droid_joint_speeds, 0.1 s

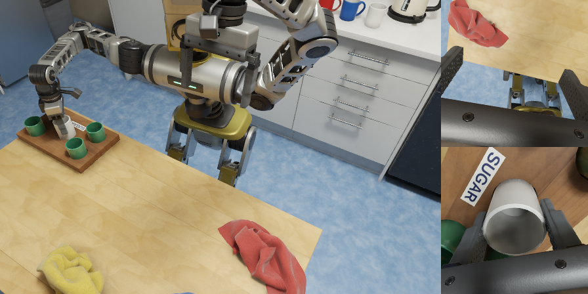R joints 105 112 -103 131 -94 94 -113, 241 -429 875, 0 0 -100, 74 67 0, 57. L joints 161 27 -119 62 -45 115 -153, 383 220 1322, 21 -2 -98, -9 -100 0, 110. Torso joints 337. Base. Camera 832 422 1691, -64 -27 -72, -40 92 1

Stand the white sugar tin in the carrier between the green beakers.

[-0.04, 0.00, -0.05, 0.00, -0.05, -0.08, 0.00, 0.52, 0.00, 0.00, 0.00, 0.00, 0.00, 0.00, 0.00, 0.00, 0.000, 0.000, 0.000, 0.00]
